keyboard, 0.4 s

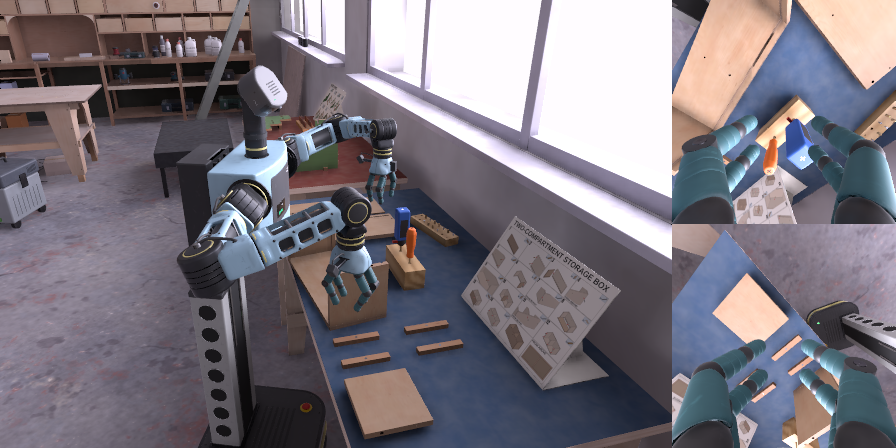R 28 615 908, 0 100 0, -88 0 47, 36, tips 19 -26 130, 19 26 131, -19 25 131, -19 -26 131. L 146 612 1502, 1 100 -1, 54 0 84, 55, tips 18 36 131, 19 -36 131, -19 -36 131, -19 36 131. Base. Camera 1735, 0 43 90, 100 1 0

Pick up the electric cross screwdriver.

B 64 1 0.1
